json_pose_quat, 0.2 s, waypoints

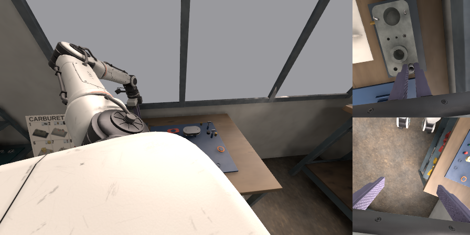R 441 5 423, 0 0 -100, 0 100 0, 128. L 77 753 92, 0 0 -100, 29 96 0, 15. Base. Head 70 38. Camera 100 81 586, 27 74 -61, 94 -34 0
{"right": {"position": [0.441, 0.005, 0.423], "rotation": [0.000, 0.000, 1.000, 0.000], "gripper": 0.128}, "left": {"position": [0.077, 0.753, 0.092], "rotation": [0.002, -0.146, -0.989, -0.002], "gripper": 0.015}, "base": [0.000, 0.000, 0.000], "head": [1.220, 0.662]}

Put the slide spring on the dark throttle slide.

{"right": {"position": [0.440, 0.005, 0.423]}, "left": {"position": [0.077, 0.753, 0.083], "rotation": [0.000, -0.148, -0.989, -0.002], "gripper": 0.013}, "head": [1.219, 0.662]}
